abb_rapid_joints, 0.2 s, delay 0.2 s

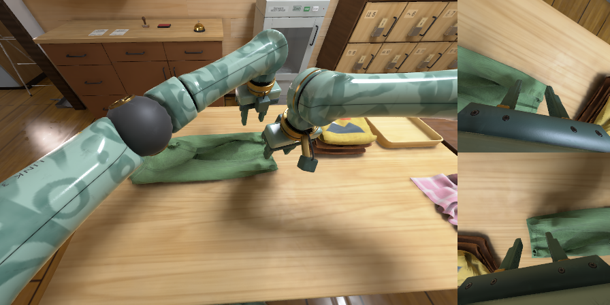R joints 115 39 -100 121 107 -93 95, 504 -130 70, 27 5 -96, -27 96 -3, 47. L joints 99 -15 -70 42 99 -116 -72, 638 -76 75, 18 1 -98, 28 -96 4, 47. Torso joints 189. Base. Head 0 50. Camera 213 0 416, 64 0 -77, 0 -100 0
T_ROB_R: MoveAbsJ [115.1,39.4,-99.7,121.0,107.0,-93.5,95.1], vmax, fine, tool0;
T_ROB_R: g_MoveTo 47.4;
T_ROB_L: MoveAbsJ [99.0,-14.6,-69.6,42.3,98.9,-115.6,-72.1], vmax, fine, tool0;
T_ROB_L: g_MoveTo 47.3;
Set_torso [189.2];
Set_base [0.0,0.0,0.0];
Set_head [0.0,50.0];

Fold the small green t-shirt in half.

T_ROB_R: MoveAbsJ [113.5,39.2,-101.4,123.1,101.2,-91.3,107.2], vmax, fine, tool0;
T_ROB_L: MoveAbsJ [97.9,-22.1,-71.0,34.3,93.0,-109.4,-84.5], vmax, fine, tool0;
